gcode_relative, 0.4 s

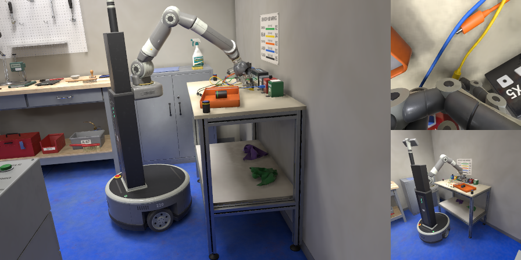R 671 -321 889, 43 -11 -89, 75 60 29, 0, tips 0 4 157, 30 -53 61, 0 15 179, -30 -54 60. Base. Camera -405 -2129 1274, 33 89 -30, 93 -37 -8

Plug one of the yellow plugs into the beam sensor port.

G91 G1 X-19.0 Y-27.8 Z-1.4
M100 (middle) 0.0 2.0 0.2
